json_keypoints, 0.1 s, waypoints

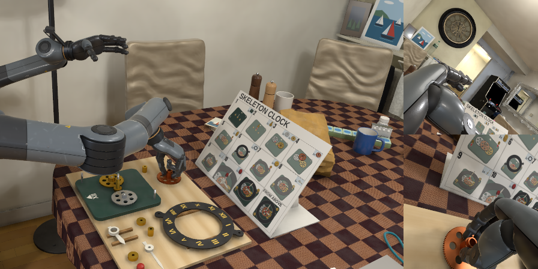R 657 -182 35, 1 3 -100, 86 -51 -1, 13, tips 17 31 123, 25 60 125, 6 60 125, -13 40 60. L 581 99 358, 21 -98 -3, -94 -19 -30, 96, tips 17 13 122, 29 -106 123, 6 -107 125, -18 -107 121. Base. Camera -12 -1092 736, 59 68 -44, 79 -61 11
{"right": {"points": [656.3, -185.8, 154.9, 643.0, -173.9, 35.2, 670.9, -190.6, 34.8], "thumb": [16.9, 30.9, 123.3], "index": [24.7, 60.2, 125.2], "middle": [5.6, 59.7, 124.8], "ring": [-13.3, 40.3, 59.9]}, "left": {"points": [556.5, 216.1, 362.0, 526.8, 87.9, 340.9, 635.5, 109.6, 375.1], "thumb": [16.8, 12.6, 122.0], "index": [29.1, -106.0, 123.5], "middle": [5.6, -106.9, 124.6], "ring": [-18.0, -107.0, 121.0]}, "base": [0.0, 0.0, 0.000]}

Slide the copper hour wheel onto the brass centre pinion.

{"right": {"points": [592.2, -187.1, 204.9, 584.4, -178.3, 85.1, 601.5, -188.6, 84.9], "thumb": [18.1, 40.5, 121.3], "index": [24.8, 55.8, 123.6], "middle": [5.6, 55.2, 122.8], "ring": [-13.3, 41.8, 56.7]}, "left": {"points": [556.1, 216.2, 362.3, 526.3, 88.0, 341.2, 635.0, 109.6, 375.5]}, "base": [-0.2, 0.0, 0.000]}
